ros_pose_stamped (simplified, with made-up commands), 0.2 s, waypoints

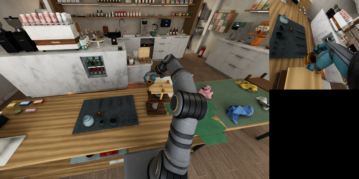R 544 -43 1164, 0 1 -100, 65 76 1, 37, tips 11 13 104, 20 62 105, 5 63 105. Base. Head -9 41. Camera 23 146 1571, 74 -11 -66, -15 -99 0
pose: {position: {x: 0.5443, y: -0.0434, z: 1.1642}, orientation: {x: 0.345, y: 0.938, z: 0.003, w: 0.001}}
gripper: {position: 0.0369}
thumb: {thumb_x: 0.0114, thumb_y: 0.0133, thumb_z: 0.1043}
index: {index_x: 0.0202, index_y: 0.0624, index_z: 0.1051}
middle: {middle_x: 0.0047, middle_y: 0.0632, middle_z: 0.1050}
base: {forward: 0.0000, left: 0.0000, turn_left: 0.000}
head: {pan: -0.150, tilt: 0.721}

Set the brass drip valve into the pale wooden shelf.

pose: {position: {x: 0.5589, y: -0.1468, z: 1.1742}, orientation: {x: 0.366, y: 0.931, z: 0.003, w: 0.001}}
gripper: {position: 0.0225}
thumb: {thumb_x: 0.0128, thumb_y: 0.0343, thumb_z: 0.0995}
index: {index_x: 0.0191, index_y: 0.0527, index_z: 0.1032}
middle: {middle_x: 0.0046, middle_y: 0.0530, middle_z: 0.1020}
base: {forward: -0.0001, left: -0.0003, turn_left: 0.000}
head: {pan: -0.148, tilt: 0.721}
